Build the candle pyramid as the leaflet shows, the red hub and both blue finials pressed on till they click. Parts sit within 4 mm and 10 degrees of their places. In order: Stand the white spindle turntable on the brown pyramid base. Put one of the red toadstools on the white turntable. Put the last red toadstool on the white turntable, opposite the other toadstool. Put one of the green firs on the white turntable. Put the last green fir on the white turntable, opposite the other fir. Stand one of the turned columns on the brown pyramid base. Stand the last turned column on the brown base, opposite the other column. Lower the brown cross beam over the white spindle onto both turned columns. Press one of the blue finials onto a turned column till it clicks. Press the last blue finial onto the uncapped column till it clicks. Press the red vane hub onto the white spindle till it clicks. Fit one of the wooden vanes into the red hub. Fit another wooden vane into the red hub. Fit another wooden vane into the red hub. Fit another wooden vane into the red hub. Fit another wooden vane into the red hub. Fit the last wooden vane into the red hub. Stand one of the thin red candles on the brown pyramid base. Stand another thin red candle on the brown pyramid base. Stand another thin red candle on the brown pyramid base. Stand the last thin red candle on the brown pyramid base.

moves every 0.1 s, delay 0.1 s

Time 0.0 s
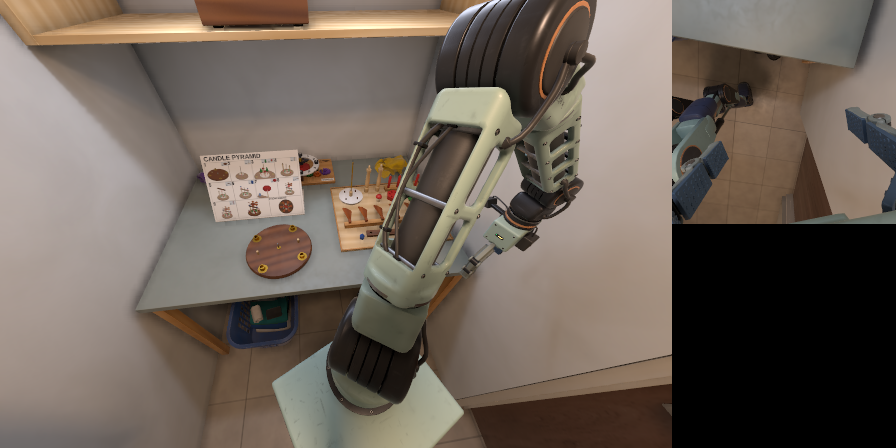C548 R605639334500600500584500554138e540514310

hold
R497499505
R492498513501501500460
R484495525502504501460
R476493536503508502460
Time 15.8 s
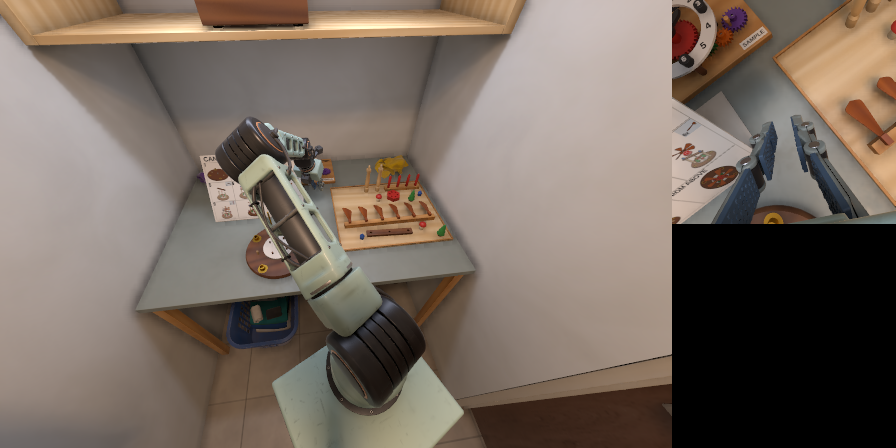C548 R486658444513589544596500472022e470554337

R551513514499502500528
R550514513499502501500
R551513512500503501500
R551513511500503500500e529514518
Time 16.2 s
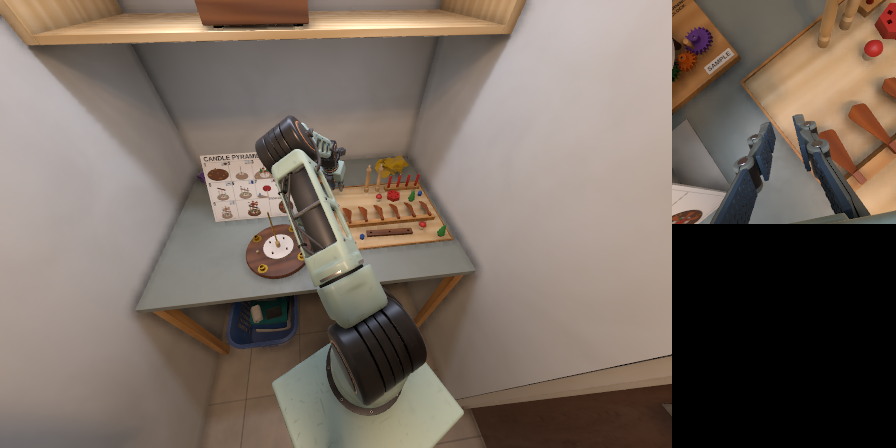C548 R504663449514590542595500470032e480557344

R549514511499502500500e529517516
R551513512499502500500e532518516
R552514512500502501500e535519515
R551513512500503501500e536521513
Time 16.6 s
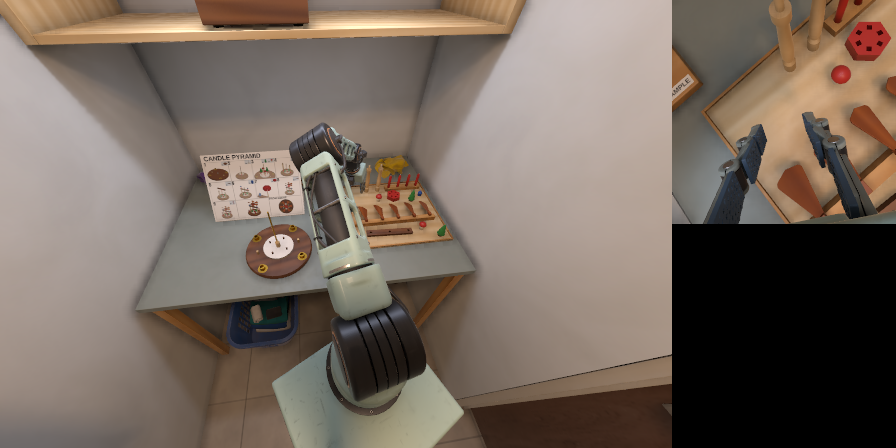C548 R529670455515590540594500466050e497566353

R549514511e535524511
R543511510500502500500
R536510508
R524506506
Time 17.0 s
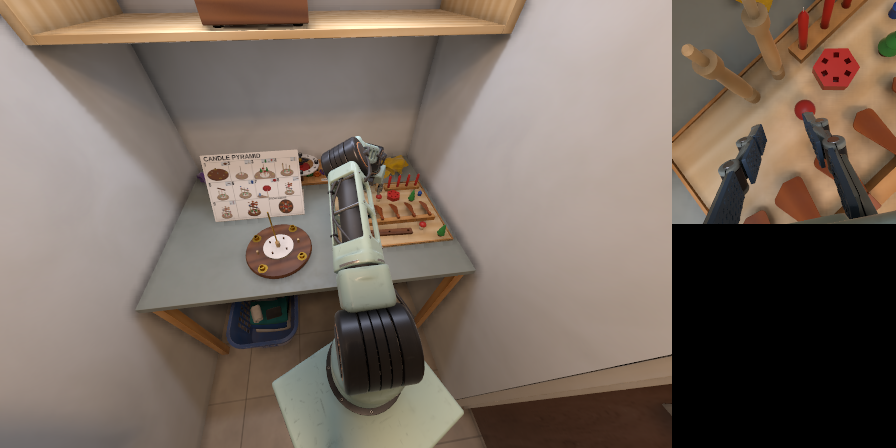C548 R549675459515591539593500462050e511576358

R515504503
R506501502
hold
hold
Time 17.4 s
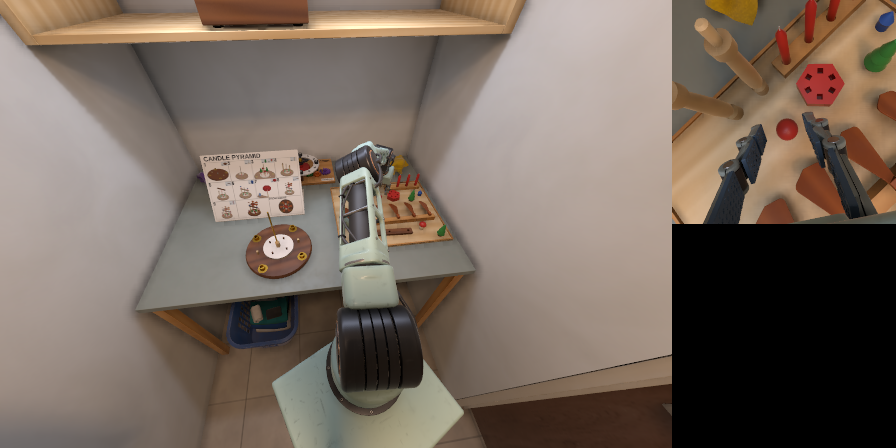C548 R555677461516591539593500463050e514578358

R499506500500501500500
R499513500
R499520500
R500521501500500500492
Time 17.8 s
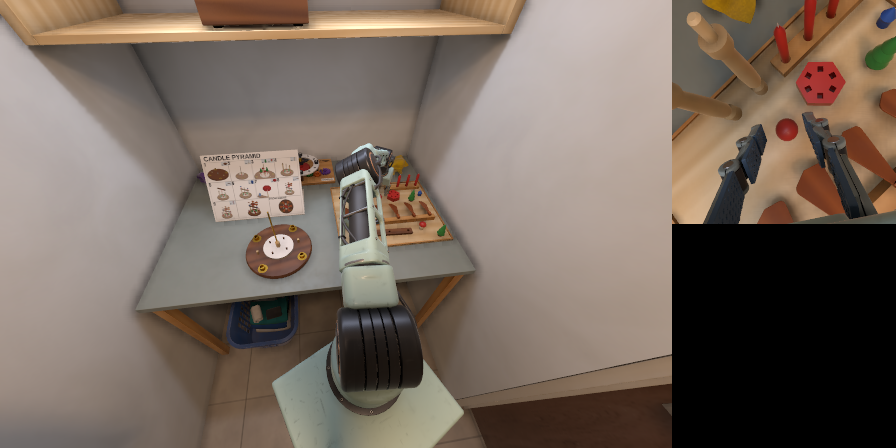C548 R554680461516591539592500462050e515582359

R500516501
R500510500
R500505500
hold
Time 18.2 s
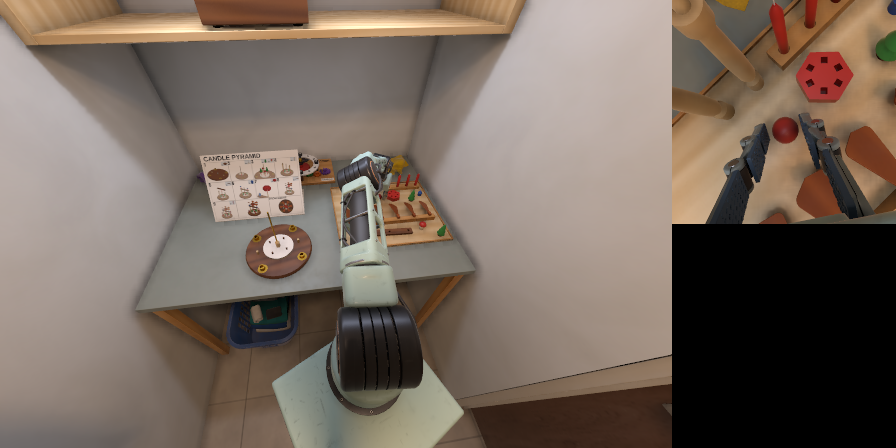C548 R554686461516591539592500462042e515586359

hold
R500499500500500500485
hold
hold
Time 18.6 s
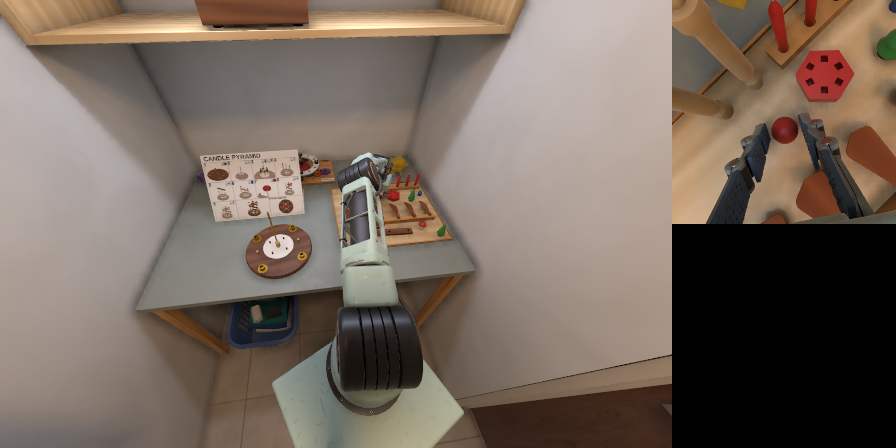C548 R554687461516591539592500462036e516586359

hold
hold
hold
R498492499
R494484499500501500500
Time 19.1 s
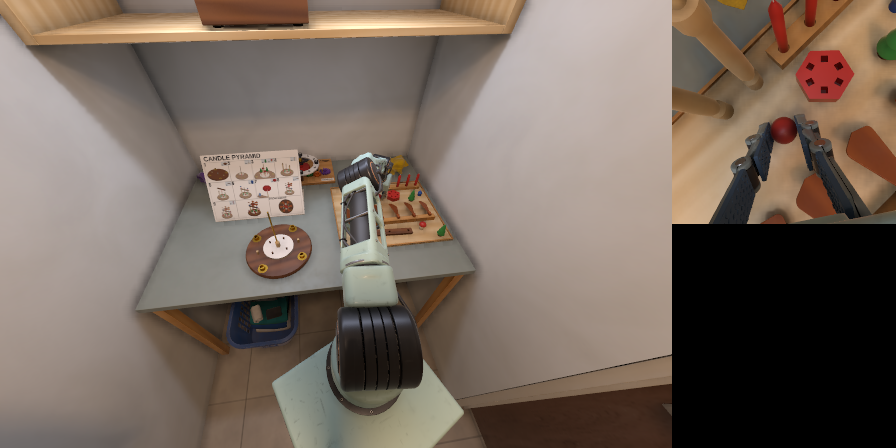C548 R554686461516591539592500462030e515585359

R480479496500503500500
R466480493500506500500
R454482490500508500500
R449486489499508500500
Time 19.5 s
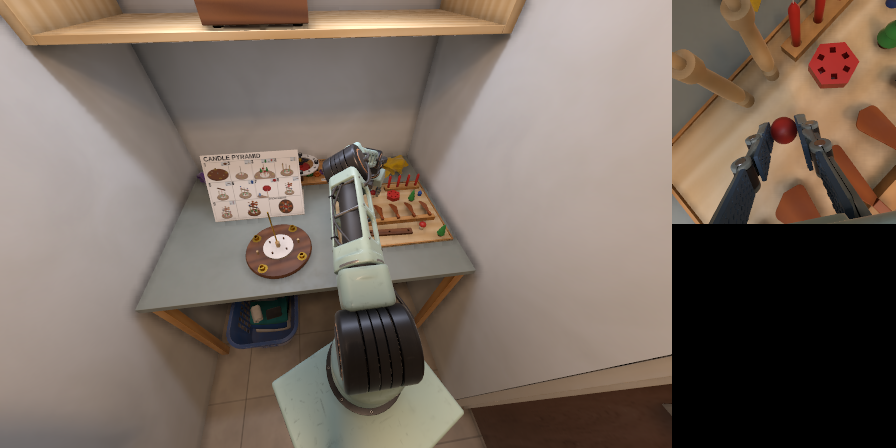C548 R544678459518591538590501456030e507577358

R446489488499508500500
R447489489499508500500
R447489489500509500500
R446489488500509500500e457501484
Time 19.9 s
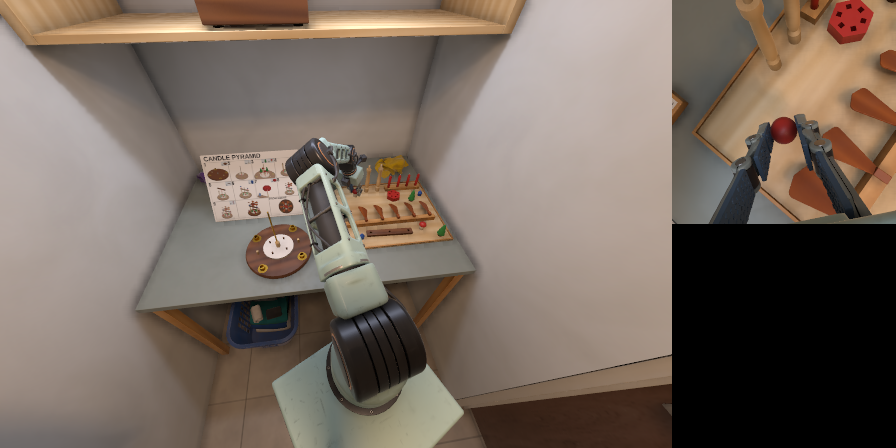C548 R518672453523591535583501444030e483571351

R446490487499508500500e459505482
R447492485499508500500e464505483
R447493483500508500500
R449494480500509500500
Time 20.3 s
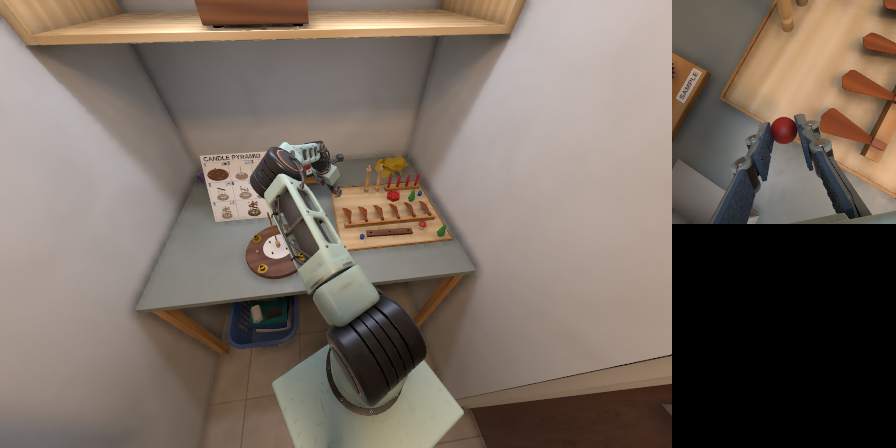C548 R495668447527591532575501434030e467573342

R450496477499509500500
R450497475499508500500
R451498472500508500500
R454500470500508500500
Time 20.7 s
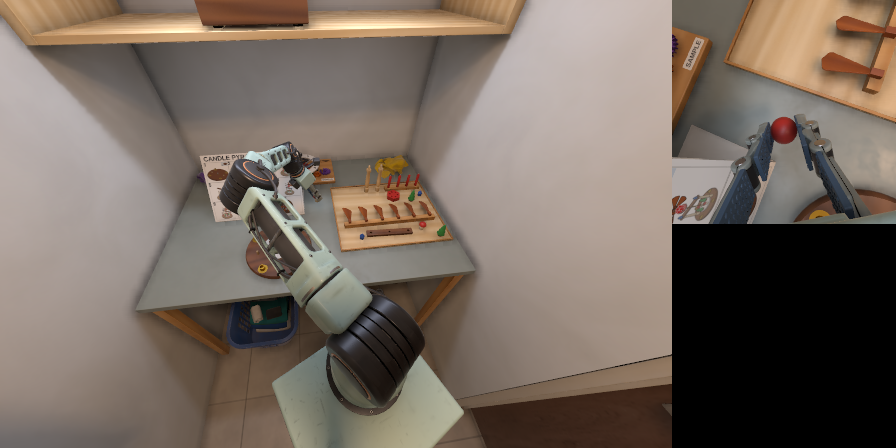C548 R476666437531591529567501426030e457573335

R455502467499509500500
R457504465499509500500e476508475
R458506462499508500500
R460507460500508500500
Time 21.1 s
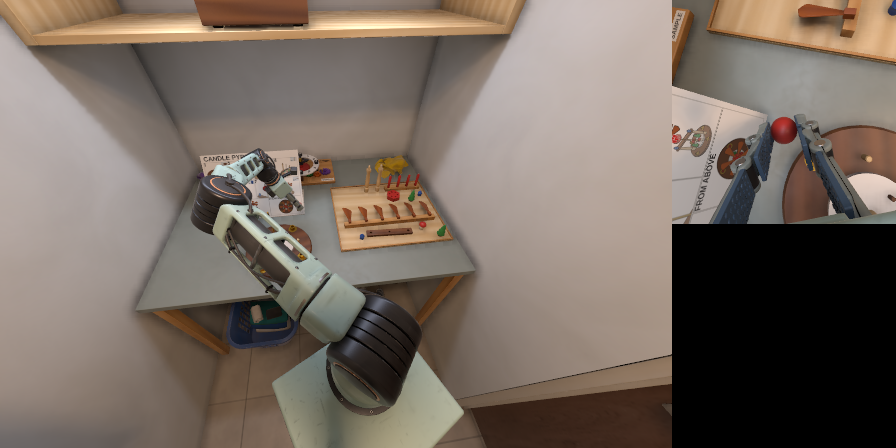C548 R457668423534591524557501418030e446575324

R462508460500509500500
R464509459499509500500
R463509459499508500500
R465508460499508500500
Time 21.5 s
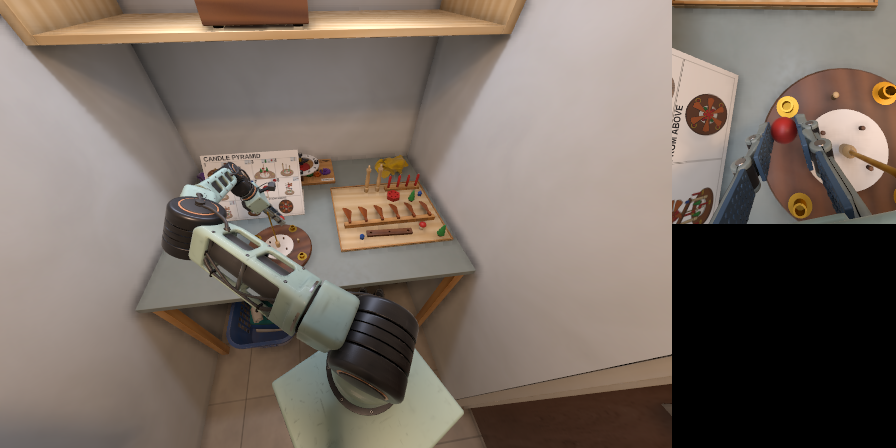C548 R438672403537591520545501411030e436578310

R470507463499506500500e488507478
R478507470500504500500
R491506480
R503505489499501500500
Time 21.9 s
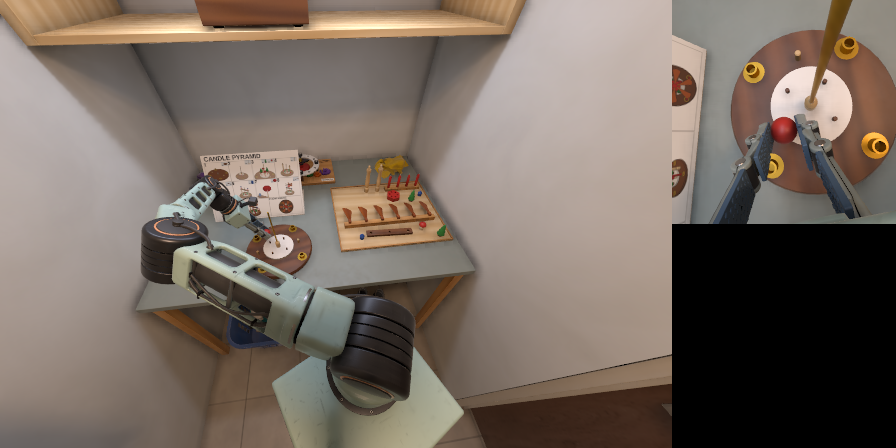C548 R429675390539590517539501408030e432580301

hold
hold
R500500500
hold
hold
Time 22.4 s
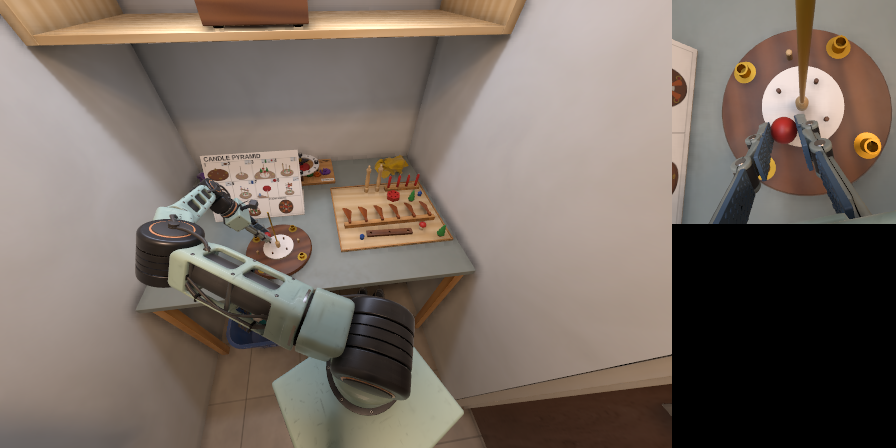C548 R430675389539591516539500408030e432579300

R500502500501501500500
R501505500
R501506500
R501506500
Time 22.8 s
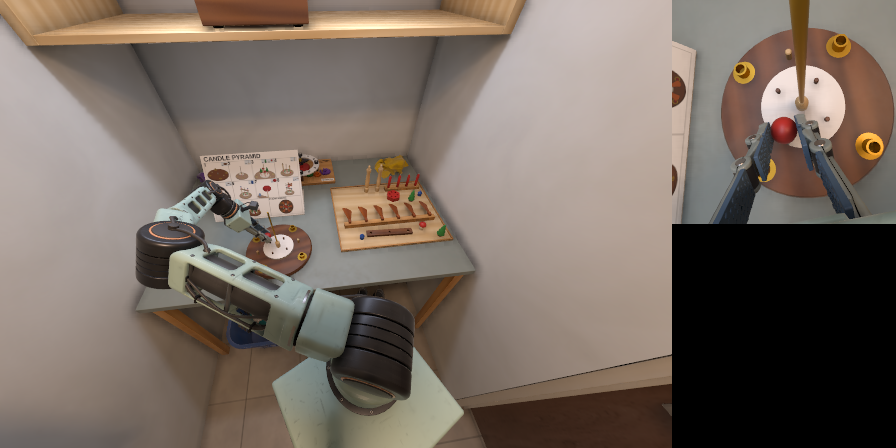C548 R430677389539591517538501407030e432580300

R501505500
R501505500
R500506500
R500506500
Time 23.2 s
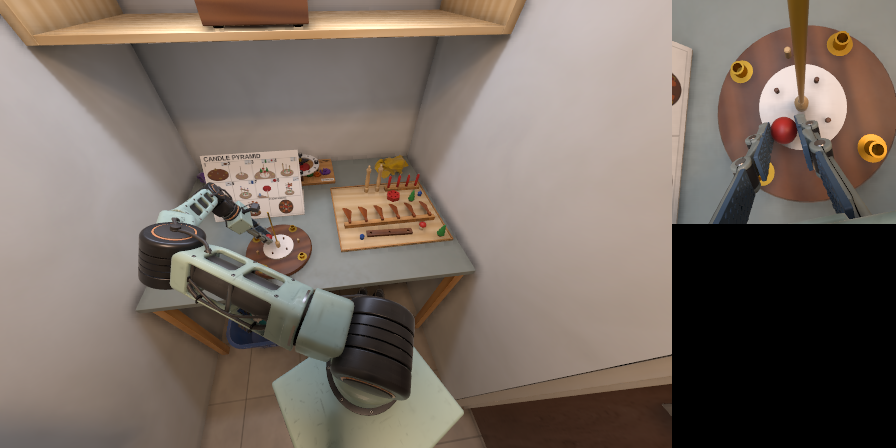C548 R431679389539591517538501407030e432582301

R500505500
hold
hold
hold
R500500500500501500510
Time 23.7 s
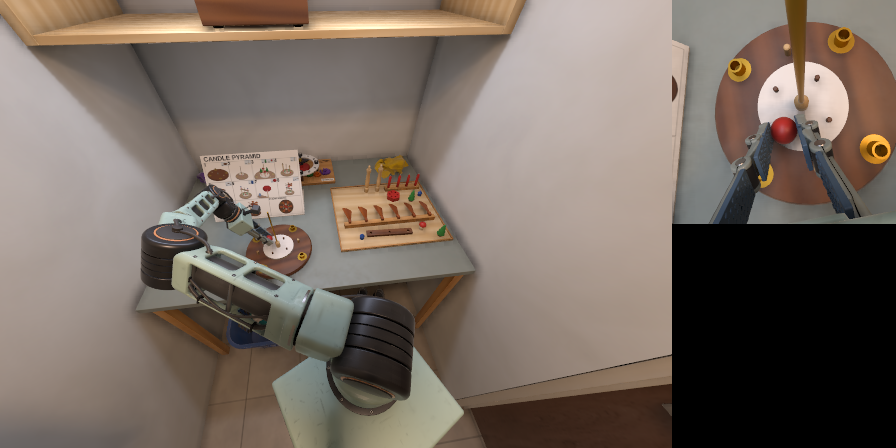C548 R431681389539591517538501407030e432582301

R500500500500501500509
hold
hold
R500496500
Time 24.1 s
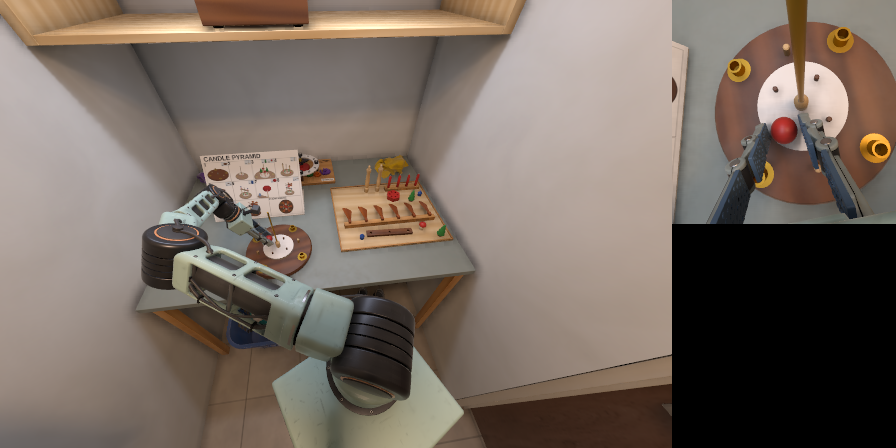C548 R431681389539591516537501407039e432583301

R500489500
R500476500
R500462499
R502452497
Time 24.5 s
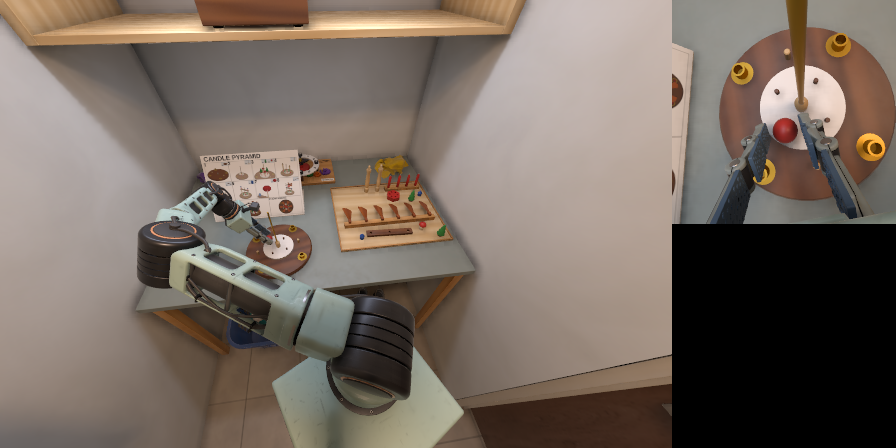C548 R431675389539591516537501407039e432579300

R503449495e502471486
R506448493
R507449490
R509448488
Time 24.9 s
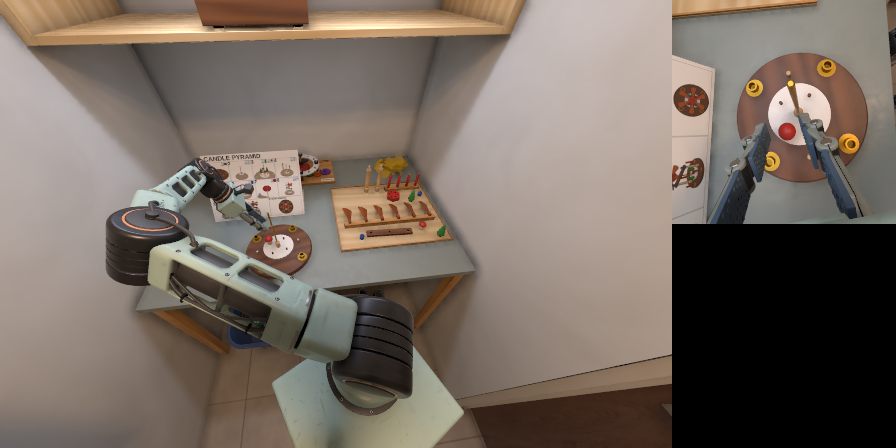C548 R433651386539591517537501407039e434562293

R511451485500500499500
R512452483
R514454480e509472476
R516457478e510474476
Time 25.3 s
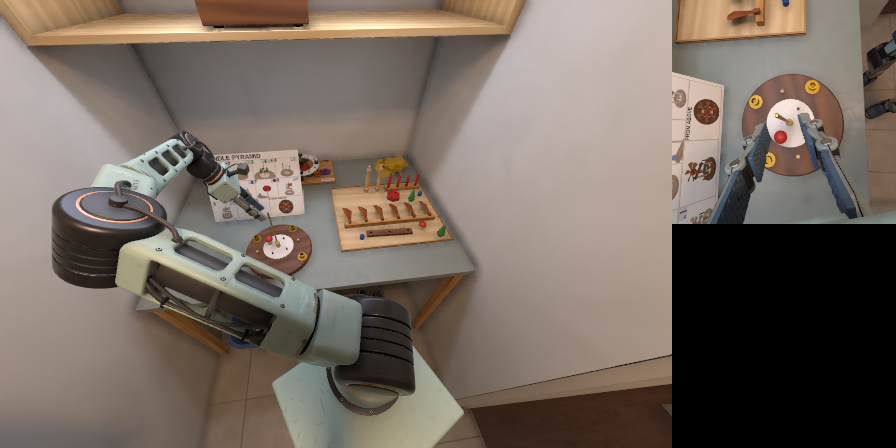C548 R437632380539591517537502407039e437551286

R516459478e512474477
R515464480e512478480
R512476484
R507489489
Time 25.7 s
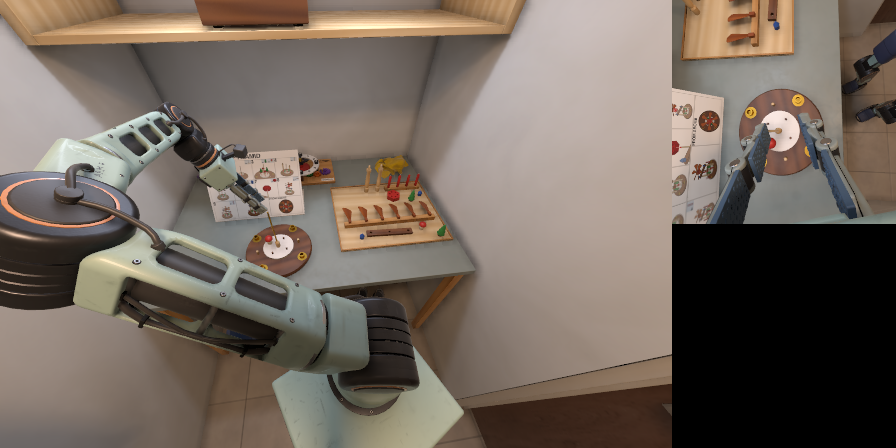C548 R444613370538591517537502407039e443537274

R503500495
R501505499
hold
hold
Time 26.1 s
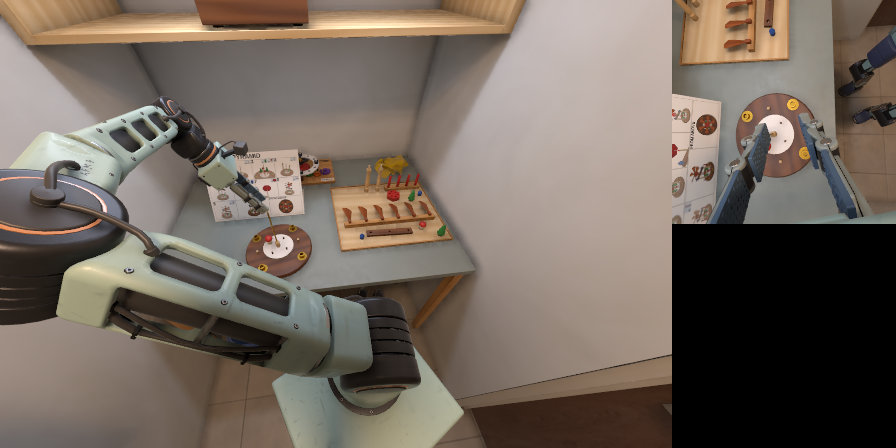C548 R446612368539590517537501407039e443537273

hold
B500499498
B501495492
B501489483
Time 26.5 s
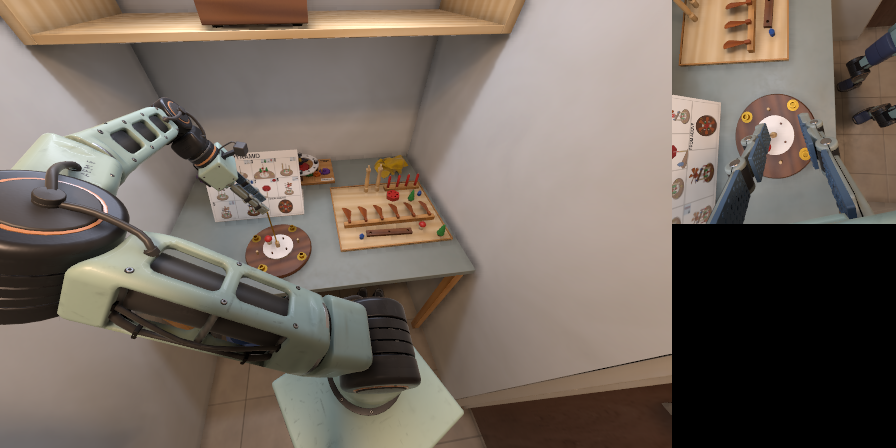C548 R446612368539590517537501407039e443537273

B502482474
B503476465
B503472459
B503469452
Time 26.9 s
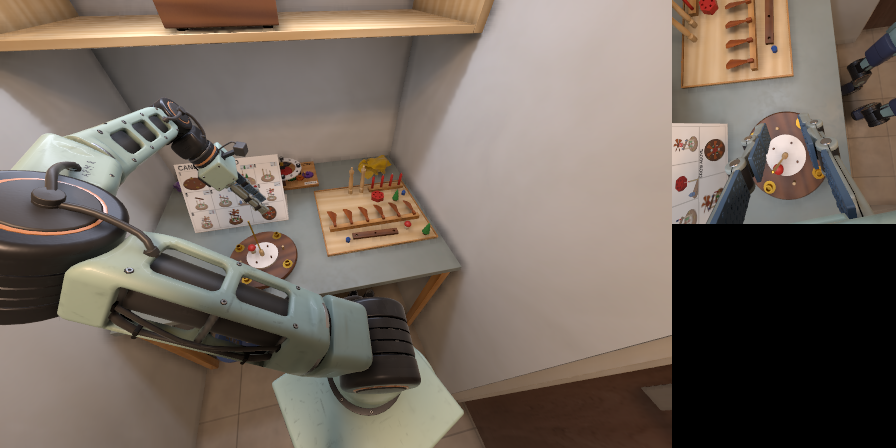C548 R446613368540590517537501407039e443537273

B503467449
B503465447
B503464447
B503466450
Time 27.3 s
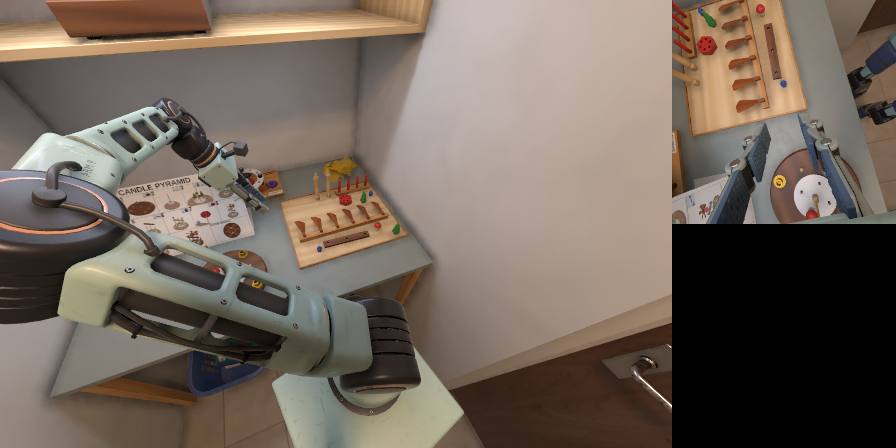C548 R446613368539590516537501407039e443537273

B503468452
B503472457
B502477464
B502483473
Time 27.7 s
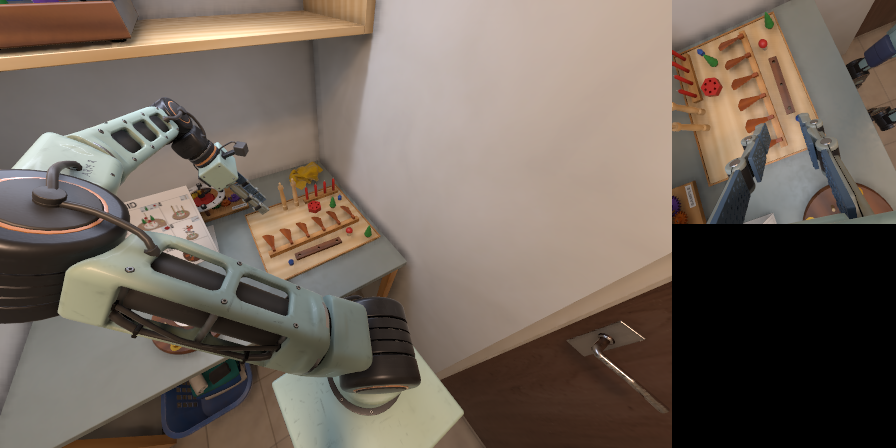C548 R445613368539591516537501407039e442537271

B502488482
B501494491
hold
hold
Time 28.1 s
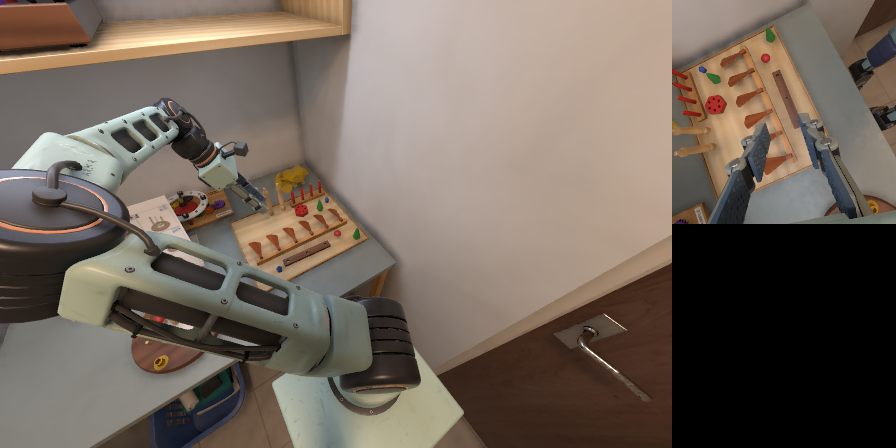C548 R445613368539591516537501407039e443537273

hold
hold
hold
hold
R505505503
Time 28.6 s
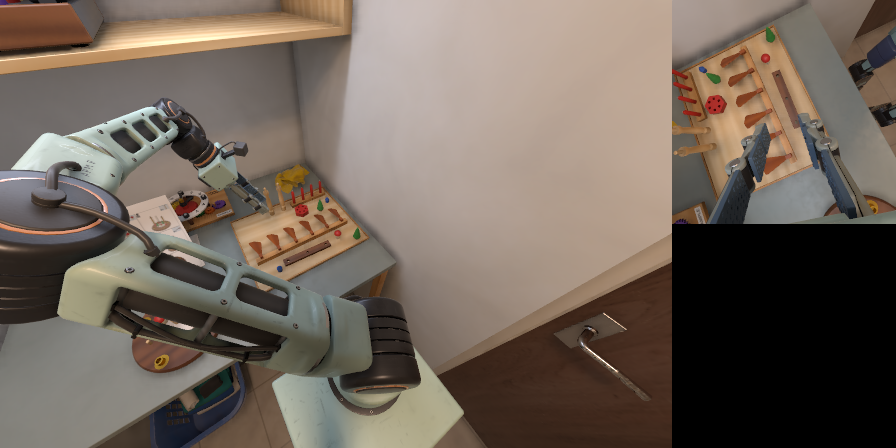C548 R446613368539590517537501407039e443537273

R512512506
R521522512
R528529516
R532532518
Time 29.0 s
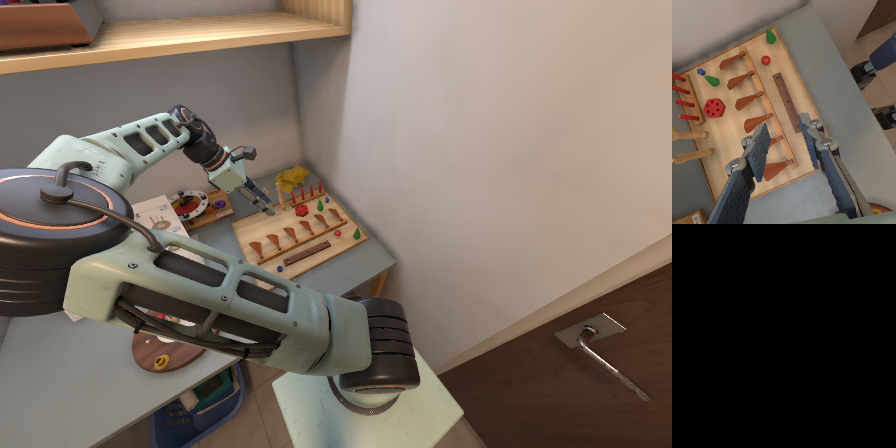C548 R452619372539590516537501407039e442539277

R533534518
R533534518
R533534518500499500511
R533535519500497501500
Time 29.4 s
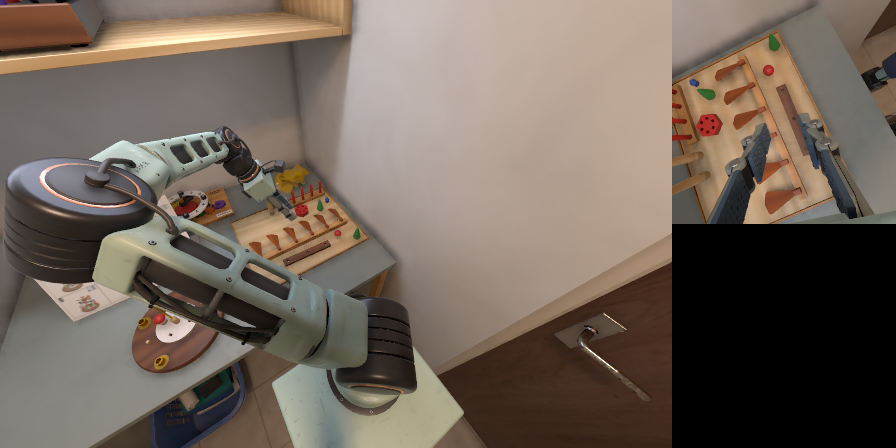C548 R466634380539590516537500407040e442542287

R533534519500495501500
R534534519500491502500e508503527
R533534519500487503500
R533533518499485503500
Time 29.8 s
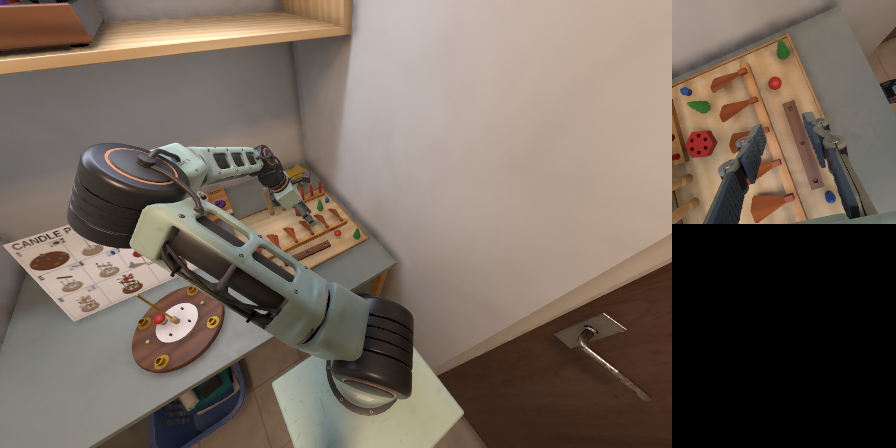C548 R481649388536591519546500411050e445544300

R533533518499485503500
R532534519499485502500
R531533518499486502500
R527530516499488502500
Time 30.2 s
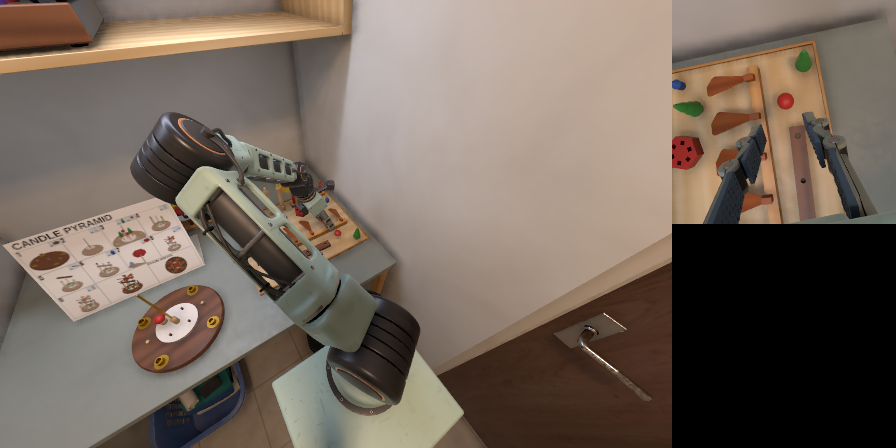C548 R493663396529593523563500422050e454542313

R522527512499490502500
R512521507499494502500
R505514503
R500506500
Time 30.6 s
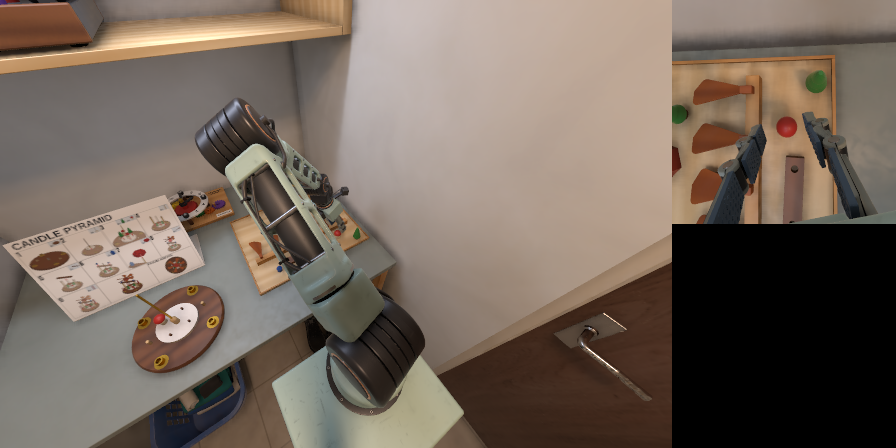C548 R502675401523594525573500432050e465544327

hold
hold
R500500500
R500502500
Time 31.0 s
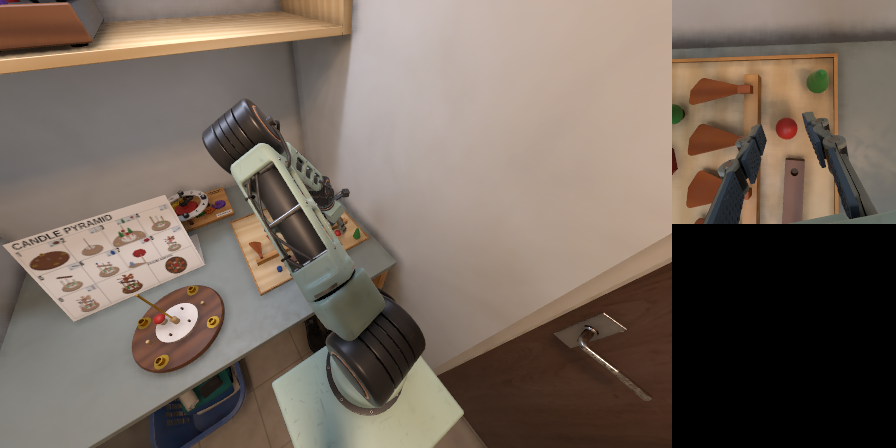C548 R502676401522594525573501432050e466544328

R500507500
R500513500
R500519500500500499500
R500520501500500499492
